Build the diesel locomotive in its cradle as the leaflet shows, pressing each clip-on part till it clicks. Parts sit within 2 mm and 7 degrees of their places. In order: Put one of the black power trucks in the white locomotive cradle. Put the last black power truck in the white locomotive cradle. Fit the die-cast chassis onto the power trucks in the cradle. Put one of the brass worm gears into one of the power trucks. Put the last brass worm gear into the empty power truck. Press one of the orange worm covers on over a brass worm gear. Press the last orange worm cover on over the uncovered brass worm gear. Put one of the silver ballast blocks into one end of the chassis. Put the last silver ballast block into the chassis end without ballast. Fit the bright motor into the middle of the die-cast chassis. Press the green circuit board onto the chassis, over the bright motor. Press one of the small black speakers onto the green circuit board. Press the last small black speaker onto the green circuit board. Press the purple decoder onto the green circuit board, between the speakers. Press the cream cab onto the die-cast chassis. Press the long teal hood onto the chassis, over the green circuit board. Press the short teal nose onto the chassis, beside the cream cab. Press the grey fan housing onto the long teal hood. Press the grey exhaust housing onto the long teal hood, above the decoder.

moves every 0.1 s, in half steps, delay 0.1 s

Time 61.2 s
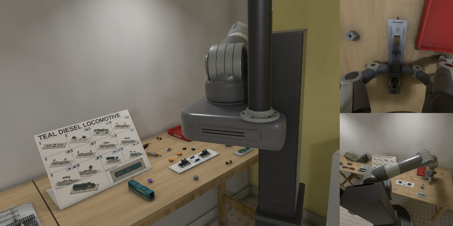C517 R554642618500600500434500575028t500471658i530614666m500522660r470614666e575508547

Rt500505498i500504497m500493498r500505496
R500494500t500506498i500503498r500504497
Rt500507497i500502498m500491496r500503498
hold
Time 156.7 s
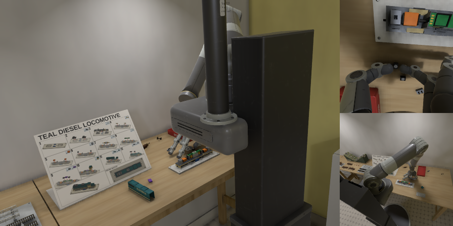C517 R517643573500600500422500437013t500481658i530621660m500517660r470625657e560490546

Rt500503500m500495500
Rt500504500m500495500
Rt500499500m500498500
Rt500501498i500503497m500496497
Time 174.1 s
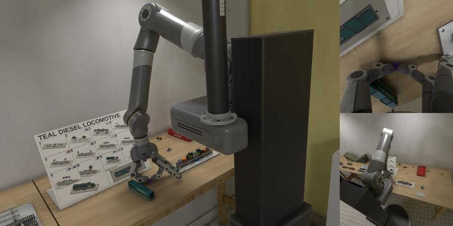C517 R467644503509600501599491511007t500482658i530615665m500512660r470617663e488483525

R500498500i500495503r500493505
R502486502i500495503
R506474504500504500500i500493504r500499501
R519464513500514500500i500492505
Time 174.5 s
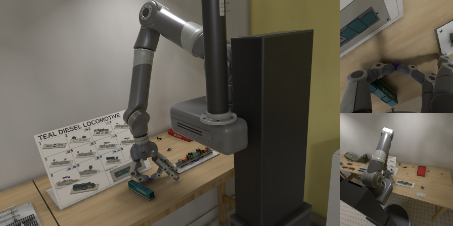C517 R467642503509600501599491511006t500483658i530609669m500512660r470607671e488481525

R538458527500524502500
R559458544500536504500i500495503
R576462555500544502500
R588468564500548502500
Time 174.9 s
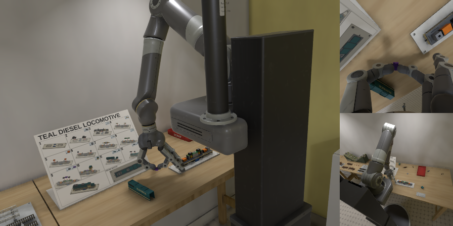C517 R477633511507600500599493489006t500483658i530601674m500512660r470608670e499472526

R592472566500550502500e599466519
R596478567500550502500e601472517
R596484569502550502500e596478511
R592490566502548502500e588484506
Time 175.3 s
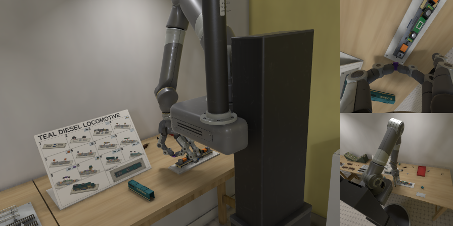C517 R497627525504600498588495452006t500483658i530600675m500512660r470608670e520464530

R584494560502546502500
R571502551502540502500
R553508540502534500500
R530516524502522500500
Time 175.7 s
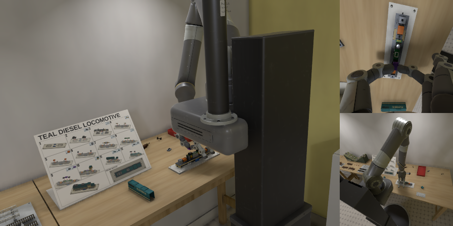C517 R514626538502600498567497426006t500483658i530600675m500512660r470608670e537462531

R513520511500510500500
R504514502
hold
hold
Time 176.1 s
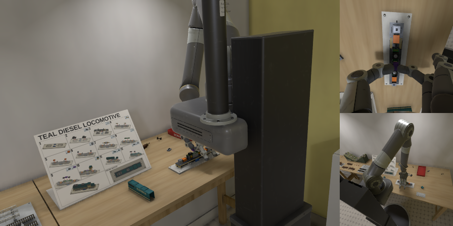C517 R517630540501600498561497421006t500483658i530600675m500512660r470608670e539465534

hold
R500500500
hold
R500504500
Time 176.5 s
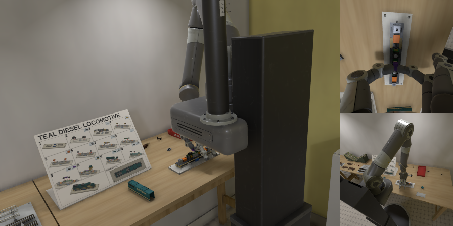C517 R517630540502600498562497421006t500483658i530600675m500512660r470608670e539465533

R498510500502500500500
R498514502
R498514500
R500512500
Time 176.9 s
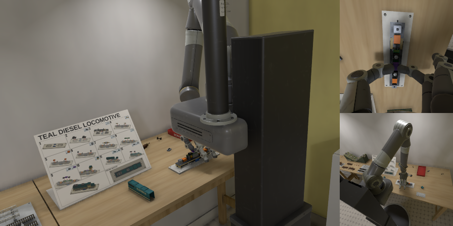C517 R517632540502600499562498421006t500483658i530600675m500512660r470608670e535466534

R500516500
R500518500
hold
R500510500
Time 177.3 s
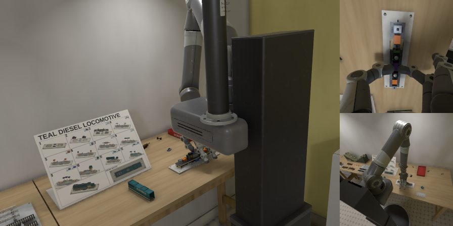C517 R517633540501600499562499421007t500483657i530600675m500513659r470608670e533466534

R500504500
R500500500
hold
hold
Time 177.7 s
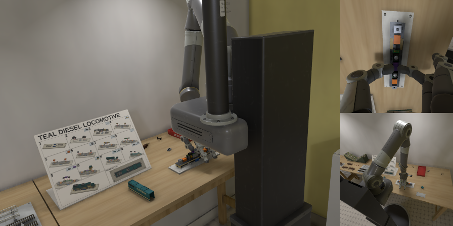C517 R517632540501600499562498421007t500483658i530600675m500512660r470608670e534466534

R500502500t500505497m500492496
R500500500t500502499m500497499
R500498500t500499500m500501500
R500496500t500498500m500502500
R500496500t500496500m500504500
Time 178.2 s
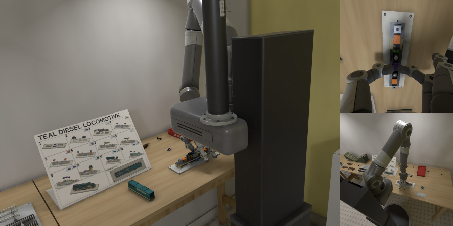C517 R517632540502600499562498421007t500482658i530600675m500513660r470608670e534466534

R500494500t500491500i500509494m500510500r500506496
R494484502t500484500i500514491m500517500r500509494
R486474505t500482505i500519487m500523508r500512491
R465470516498500498500t500480515i500515489m500519516r500510491
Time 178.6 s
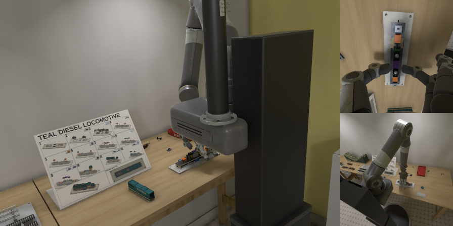C517 R516629541502600499562498421031t500471658i530610668m500526660r470615666e536465533

R440470528496498498500t500485516i500510492r500508493
R415476542496498498500i500506495m500509509r500505496
R400484555t500496505r500505496
R391496565500498502500i500502498r500505496
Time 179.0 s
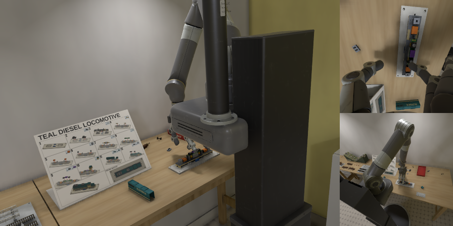C517 R501623548503600497562495422068t500453675i530623658m500545677r470621660e540465533

R391508569
R391514569502498504500
R391516569504496504500t500499500
R393516567506496504500t500499500
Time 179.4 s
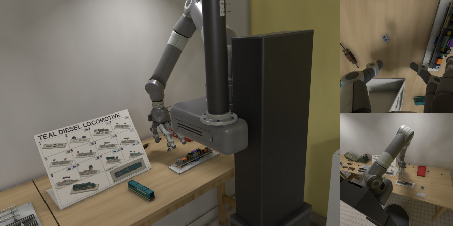C517 R477625563502600497563496423071t500452676i530624657m500547678r470625657e532475540

R396516561506498504500
R400514555506500504500
R401512547506500504500
R399508535
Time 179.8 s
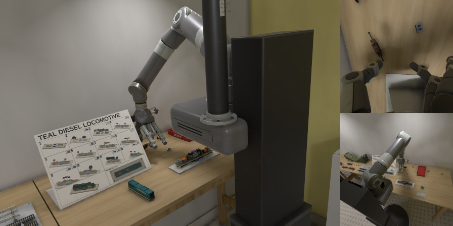C517 R454628576500600499564500424072t500451676i530624657m500547678r470625657e519489544

R398504523504504500500
R403500511504508500500
R412498500502508500500
R436500498
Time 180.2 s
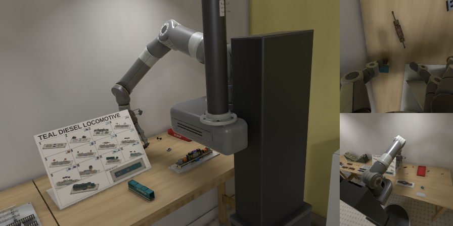C517 R432629580500600500562500421072t500451676i530624657m500547678r470625657e504500543

R460502497500504500500
R484502499
hold
R496500502
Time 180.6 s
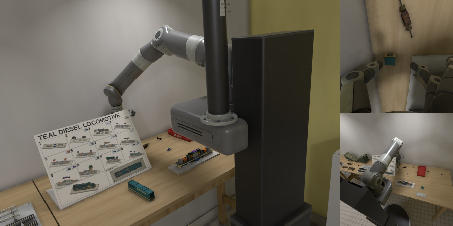C517 R425629579500600500559500419071t500452676i530624657m500547678r470625657e497505540

hold
R498500502
R500508500
R500520500
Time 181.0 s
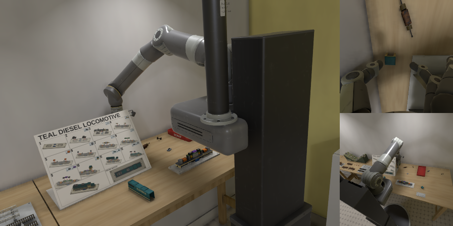C517 R425629578499600500559501419071t500452676i530624657m500547678r470625657e497504540

R502532500t500498499
R502534502
R502532502
R502526500
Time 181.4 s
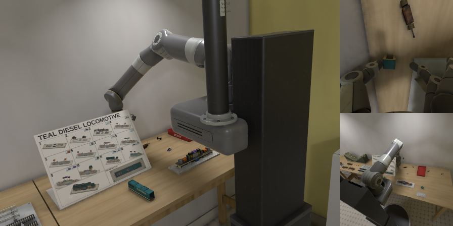C517 R425636578500600500560500420072t500451675i530624657m500547678r470625657e496508541

R504516496t500499500
R509506493
R511500487
R513500483t500501500e510490505
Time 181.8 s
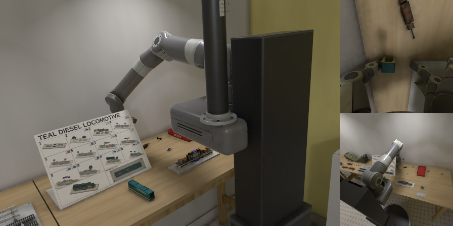C517 R426639577500600500560500420073t500450675i530624657m500547678r470625657e496510541

R513500483e514488505
R511500485e510488503
R509500489e506490500
R507500490e502494500
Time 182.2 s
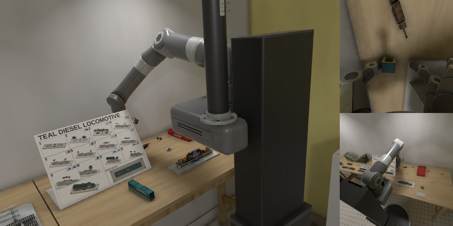C517 R428639574500600500560500420073t500451675i530624657m500547678r470625657e498507542

Re502496500
hold
hold
R500500498
R502500500t500505495m500495494
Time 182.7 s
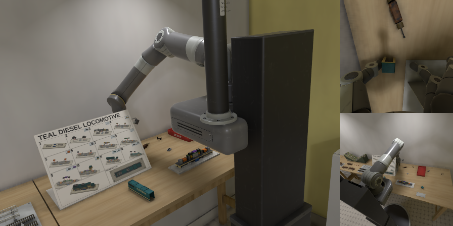C517 R429639573500600500560500420073t500451675i530624657m500547678r470625657e499507542

R500500502t500506493m500495493
R498502504t500505493m500496493
R496502504t500504492m500496492
R496502506t500504493m500496493
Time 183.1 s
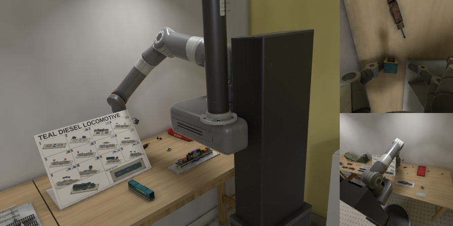C517 R429639573500600500560500420061t500457670i530624657m500541671r470625657e498507542

R495502508500502500500m500496493
R495502510t500501496m500496494
R495500508t500501497m500496496
R496500506t500501497m500496498
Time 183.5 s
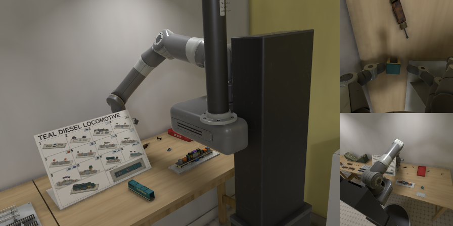C517 R428640575500600500559500419050t500462662i530624657m500535662r470625657e498509541

R496500504t500502498m500495500
R498500504t500503499m500495500
R498500504t500504500m500495500
R498500504m500495500
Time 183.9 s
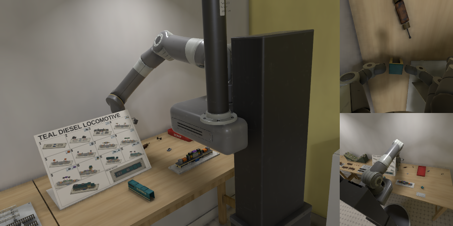C517 R427640576500600500559500419043t500464658i530624657m500530660r470625657e497510541

R496500504t500503500m500495500
Rt500506500m500495500
Rt500506500m500495500
Rm500495500
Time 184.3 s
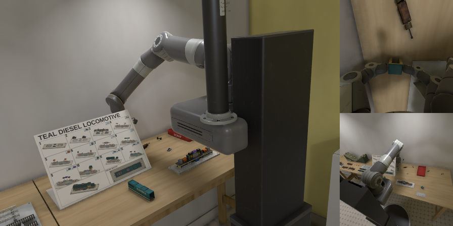C517 R426640577500600500559500419033t500468658i530624657m500524660r470625657e497511541

Rt500501499i500500501m500496498r500499501
Rt500505497i500495504m500490495r500495504
Rt500509495i500493506m500484491r500493506
Rt500510495i500490508m500484491r500493506
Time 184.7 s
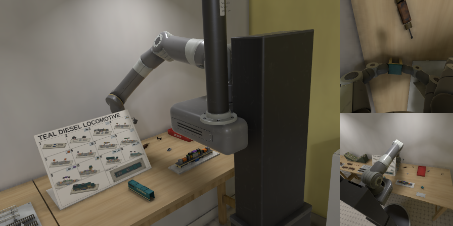C517 R426640577500600500559500419029t500470658i530624658m500522660r470623658e497510541

Rt500511496i500493505m500482492r500492506
Ri500496503r500492506
Ri500499501r500492506
Ri500501499r500492505
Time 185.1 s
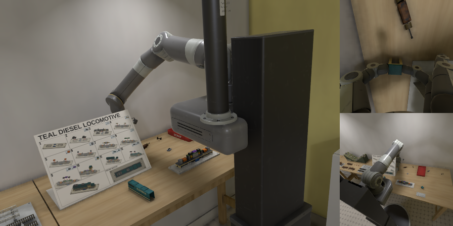C517 R426640576500600500559500419027t500471657i530608670m500521660r470614666e497511541

R502498500r500492505
R506490500500504500500
R514482501500512500500i500496502r500494503
R534478500498526500500i500494503
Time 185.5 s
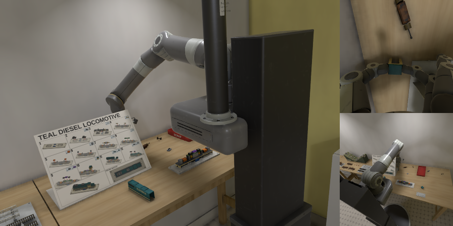C517 R427639576500600500558500419027t500471658i530608670m500521660r470605672e497509541

R554480498496540500500
R570480499496550500500i500494503r500496502
R577482495496556500500i500494503r500496502
R579482491498560500500
